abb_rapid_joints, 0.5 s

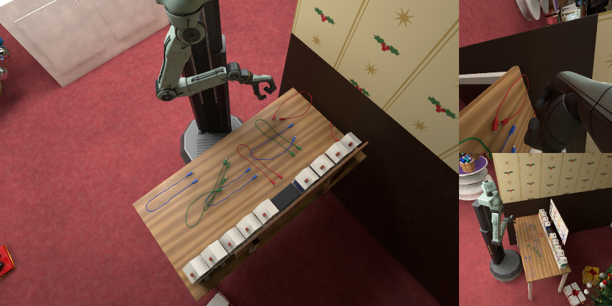R joints -98 -31 134 -13 -51 -41, 97 342 152, 53 40 -74, -60 80 0, 10, tips 22 36 129, 24 77 131, 8 53 90, -13 48 80. Torso joints 748. Base. Camera 961 136 1485, -38 -2 -92, 6 100 -4
MoveAbsJ [-97.7,-31.3,134.5,-12.6,-50.9,-40.9], vmax, fine, tool0;
g_MoveTo 9.8;
Set_thumb [22.3,35.9,128.9];
Set_index [23.6,77.0,130.6];
Set_middle [7.7,52.6,89.6];
Set_ring [-13.4,48.4,79.9];
Set_torso [748.3];
Set_base [0.0,0.0,0.0];

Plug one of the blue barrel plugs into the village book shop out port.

MoveAbsJ [-98.4,-31.2,134.4,-13.4,-51.1,-40.1], vmax, fine, tool0;
Set_thumb [22.3,36.0,128.9];
Set_index [23.3,76.6,130.4];
Set_middle [7.4,52.9,89.4];
Set_ring [-13.4,48.6,80.2];
Set_base [34.0,-0.8,-2.7];
